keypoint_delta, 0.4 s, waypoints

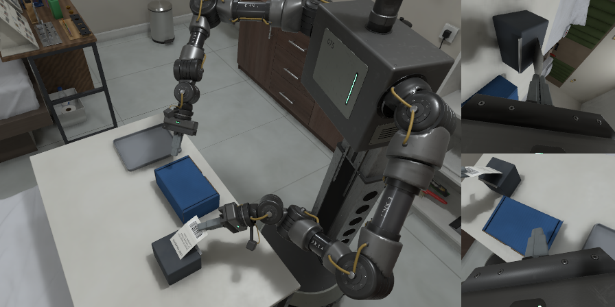R -155 857 812, -19 77 -61, -95 0 30, 0. L -42 874 527, -91 40 -6, -38 -90 -23, 0. Base. Camera 1014, 3 72 69, 100 -5 0

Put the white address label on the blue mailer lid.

R500500500 L490465506503502557501494552 B500500500
